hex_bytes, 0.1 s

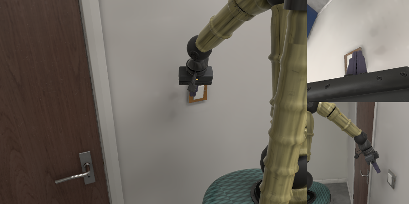R 129 363 885, -1 86 52, -100 -3 4, 0. Camera 1635, -2 41 91, 100 5 0

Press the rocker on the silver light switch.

78E77186B800800800F45
